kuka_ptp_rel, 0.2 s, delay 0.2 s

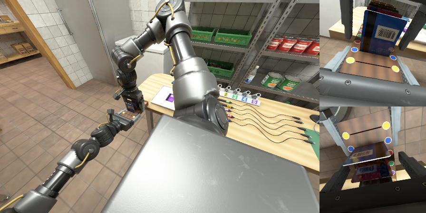R joints -45 130 29 123 -57 11 60, 421 -409 43, -1 -1 -100, 100 1 -1, 107. L joints 61 -15 -91 71 -12 -3 -119, 422 -374 17, 1 -97 -25, -100 -1 0, 88. Torso joints 663. Camera 87 -73 501, 31 -63 -71, -90 -44 0

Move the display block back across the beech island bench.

R: PTP_REL {A1 -0.23, A2 0.09, A3 0.01, A4 -0.07, A5 0.14, A6 -0.11, A7 0.03}
L: PTP_REL {A1 0.00, A2 0.00, A3 0.01, A4 -0.06, A5 -0.01, A6 0.06, A7 0.01}
L: GRIP(78.0)
